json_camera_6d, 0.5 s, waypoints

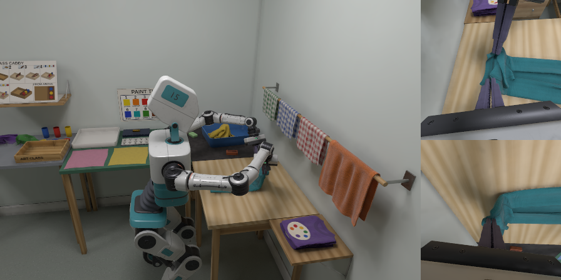R 319 188 1702, 11 56 82, -99 -4 16, 3. L 310 139 1801, 22 98 -3, -92 20 -33, 5. Base. Camera 1024, 2 -90 -44
{"right": {"position": [0.319, 0.188, 1.702], "rotation": [-0.128, 0.826, -0.548, -0.985, -0.044, 0.164], "gripper": 0.003}, "left": {"position": [0.310, 0.139, 1.801], "rotation": [0.318, -0.097, -0.943, -0.923, 0.197, -0.332], "gripper": 0.005}, "base": [0.000, 0.000, 0.000]}

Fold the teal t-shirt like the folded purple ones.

{"right": {"position": [0.262, 0.160, 1.683], "rotation": [-0.003, 0.813, -0.583, -0.998, 0.035, 0.053], "gripper": 0.000}, "left": {"position": [0.251, 0.112, 1.780], "rotation": [0.201, -0.052, -0.978, -0.965, 0.162, -0.207], "gripper": 0.007}, "base": [0.000, 0.000, 0.000]}
